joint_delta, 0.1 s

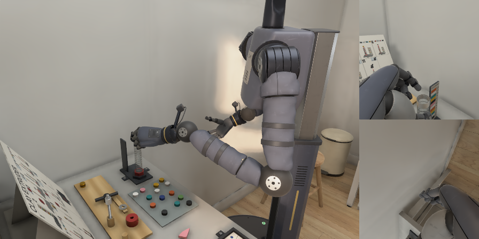R joints -60 19 -12 127 -69 -15 -124, 272 -201 96, 94 32 11, 20 -25 -95, 96, tips 15 -12 123, 21 106 124, 4 106 125, -13 107 122, -28 104 102. L joints -4 23 -19 121 2 -40 62, 516 122 170, 47 -55 -69, -88 -30 -36, 28, tips 15 -17 124, 15 -76 125, 6 -44 74, -10 -41 66, -21 -39 59. Torso joints 728. Base. Camera 279 1027 638, 9 -92 -38, -100 -10 0

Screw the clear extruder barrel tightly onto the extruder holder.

R501500499499500499499500t500500500 L447334519497266445654499t500500500i500500500m500500500r500500500l500500500 B500500500
